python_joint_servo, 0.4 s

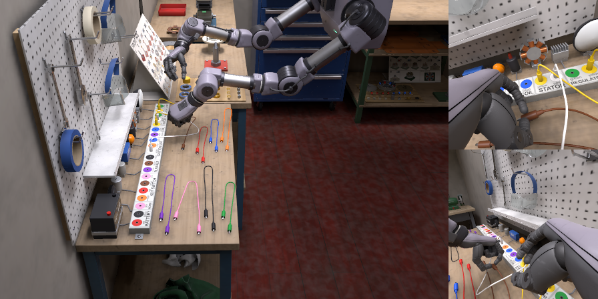R joints 50 -3 58 54 -76 -13, 690 -40 177, -18 68 -71, 87 45 21, 22, tips 15 28 125, 22 65 126, 5 66 125, -11 40 66, -27 38 59. L joints 40 -10 58 -2 -60 18, 706 130 54, 2 -30 -95, -99 -14 2, 2, tips 15 -31 109, 21 -52 110, 5 -44 63, -12 -43 56, -28 -40 51. Torso joints 523. Base. Camera 753 1719 1000, -12 -82 -56, -99 14 0
right.servo_j([0.865, -0.055, 1.021, 0.940, -1.319, -0.221])
right.gripper.move(0.022)
right.move_thumb(0.015, 0.028, 0.125)
right.move_index(0.022, 0.065, 0.126)
right.move_middle(0.005, 0.066, 0.125)
right.move_ring(-0.011, 0.040, 0.066)
right.move_little(-0.027, 0.038, 0.059)
left.servo_j([0.704, -0.182, 1.015, -0.029, -1.053, 0.316])
left.gripper.move(0.002)
left.move_thumb(0.015, -0.031, 0.109)
left.move_index(0.021, -0.052, 0.110)
left.move_middle(0.005, -0.044, 0.063)
left.move_ring(-0.012, -0.043, 0.056)
left.move_little(-0.028, -0.040, 0.051)
torso.move(0.523)
base.move(0.000, 0.000, 0.000)

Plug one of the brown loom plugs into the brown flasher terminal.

right.servo_j([0.864, -0.054, 1.022, 0.940, -1.319, -0.221])
right.move_thumb(0.015, 0.029, 0.125)
right.move_middle(0.005, 0.065, 0.125)
left.servo_j([0.820, -0.221, 0.962, 0.221, -1.320, 0.572])
left.gripper.move(0.000)
left.move_thumb(0.016, -0.039, 0.106)
left.move_index(0.020, -0.044, 0.105)
left.move_middle(0.005, -0.045, 0.063)
left.move_ring(-0.012, -0.042, 0.056)
left.move_little(-0.027, -0.039, 0.051)
